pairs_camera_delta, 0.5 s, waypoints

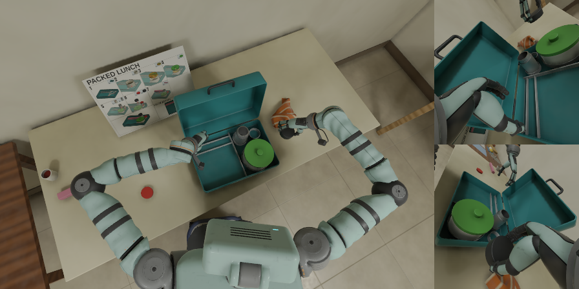R 302 -54 964, -5 32 95, -94 -32 6, 53, tips 13 9 105, 17 75 107, 3 74 105. L -67 4 932, -4 31 95, -48 83 -29, 60, tips 13 -3 105, 18 -75 106, 3 -75 106. Base. Camera 1823, 5 -32 -95

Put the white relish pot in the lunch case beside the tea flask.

R: position x=-1 y=+0 z=+0 rotation rx=+0.1 ry=+0.1 rz=+0.0 grip=-15 thumb thumb_x=+2 thumb_y=+32 thumb_z=-7 index index_x=-1 index_y=-14 index_z=+0 middle middle_x=+1 middle_y=-18 middle_z=-3 | L: position x=-196 y=+23 z=-7 rotation rx=+1.0 ry=-10.7 rz=-30.9 grip=+1 thumb thumb_x=+0 thumb_y=+0 thumb_z=+0 index index_x=+0 index_y=+0 index_z=+0 middle middle_x=+0 middle_y=+0 middle_z=+0
